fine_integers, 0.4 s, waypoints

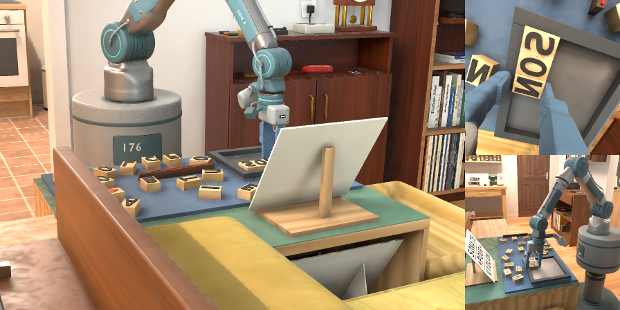R 520 273 38, 0 0 -100, -99 -13 0, 56. Base. Camera 2029 -358 515, -91 32 -28, 33 94 2
51982,27322,3820,23549,-20757,-14,5577,0,0,0

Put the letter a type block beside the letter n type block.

52101,26995,6162,23503,-20799,-25,5577,1,42,-2
